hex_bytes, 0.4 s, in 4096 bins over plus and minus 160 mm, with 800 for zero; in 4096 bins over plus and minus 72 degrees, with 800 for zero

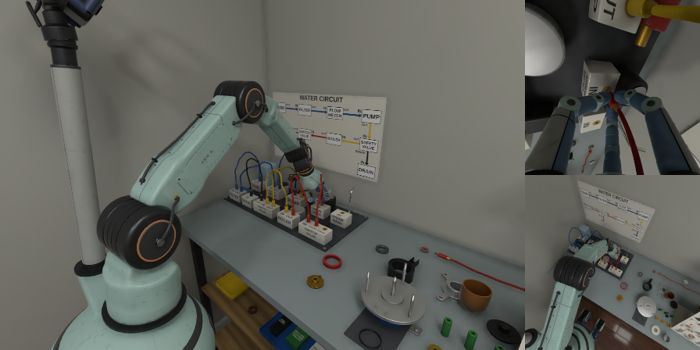R 209 514 985, 42 89 20, 79 -46 40, 8, tips 0 -11 145, 10 6 146, -11 6 145. Base. Camera 590, -2 38 93, 100 5 0

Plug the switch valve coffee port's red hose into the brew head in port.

7FB7EB82D800800800E7C800800800800800800800800800800800800
